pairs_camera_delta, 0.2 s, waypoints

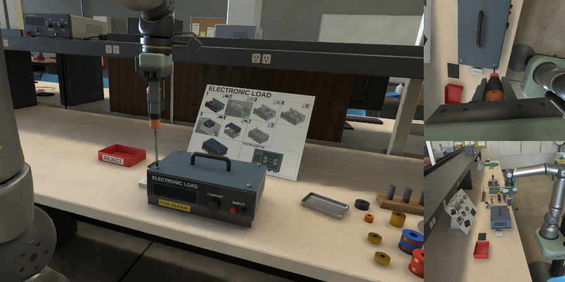R -128 -80 656, -5 95 31, -7 31 -95, 31. Base. Camera 388, 6 -95 -30

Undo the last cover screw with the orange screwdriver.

position x=+1 y=+1 z=+4 rotation rx=+2.8 ry=-52.1 rz=-17.0 grip=-10 | base forward=+1 left=+0 turn_left=+0.0
